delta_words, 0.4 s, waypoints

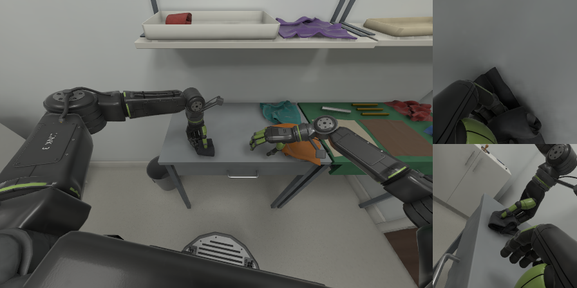R 182 469 359, -37 93 7, -91 -37 16, 62, tips 15 8 124, 21 85 126, 4 85 125, -13 86 121, -28 88 109. L -53 495 406, 25 83 -51, 36 -56 -74, 13, tips 15 -34 124, 21 -62 125, 4 -62 125, -13 -61 122, -28 -63 110. Base. Head 10 50. Camera 1300, 0 77 64, 100 0 0

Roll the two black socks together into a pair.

R right 0 tipaway 0 open 1t500500500i500500500m500500500r500500500l500500500 L left 3 up 1 away 5 tipaway 13 tipleft 7 open 13t500507500i500495500m500495500r500493500l500493500 B500500500
